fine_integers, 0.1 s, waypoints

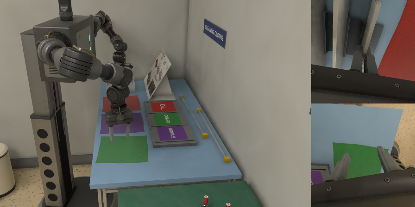R 390 -370 974, 0 0 -100, -86 -51 1, 60. L 178 545 861, 0 0 -100, 24 -97 0, 6. Base. Camera 680 -1509 1662, -11 91 -41, 99 12 1
39050,-36988,97415,27236,-15562,-48,5974,17783,54484,86097,-31189,-3759,56,552,0,0,0

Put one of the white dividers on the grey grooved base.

39004,-36906,97433,27350,-15542,-48,5975,17795,54491,86436,-31218,-3840,-18,0,47,1,-2
